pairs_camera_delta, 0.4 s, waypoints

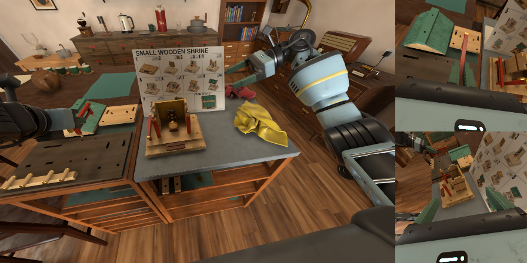R 124 -194 473, -89 32 31, -2 -71 70, 110. L -364 -33 401, -14 -9 99, 98 -13 13, 9. Base. Head -10 46. Camera 1232, 0 -69 -72

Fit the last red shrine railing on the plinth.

R: position x=+0 y=+0 z=+0 | L: position x=+139 y=-50 z=+4 grip=-9
